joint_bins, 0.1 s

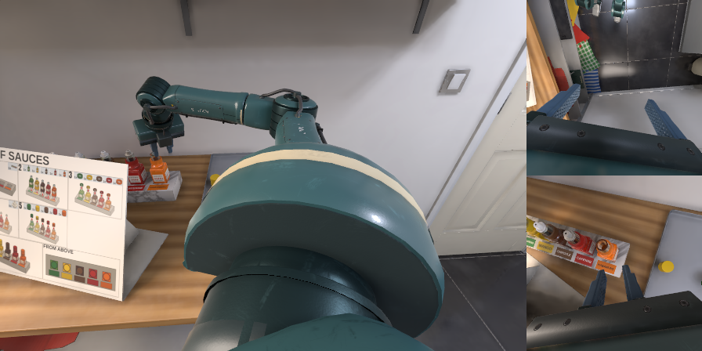R joints 53 82 -49 87 -115 74 48, 481 -600 1045, 36 -31 -88, -67 -74 -2, 28. L joints 135 35 -114 86 126 -97 46, 459 189 1254, 0 0 -100, 0 100 0, 110. Torso joints 454. Base. Head -76 36. Camera 51 -85 1398, 20 -78 -59, -97 -25 0

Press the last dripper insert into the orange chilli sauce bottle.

120 145 122 144 133 118 143 64 128 128 128 128 128 128 128 255 128 128 128 128 128 128
